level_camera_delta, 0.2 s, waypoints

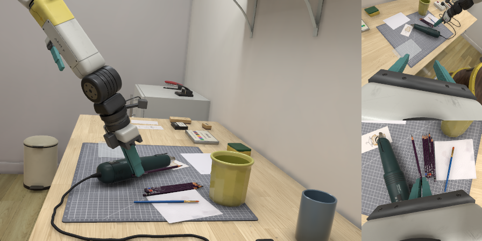R -87 339 903, 37 90 23, 60 -4 -80, 6. L -400 110 1311, 51 71 -48, -65 -5 -76, 78. Camera 400, 2 20 98, 100 -10 0

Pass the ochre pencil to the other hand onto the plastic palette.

R494478512498483495494 L528514481507508497489
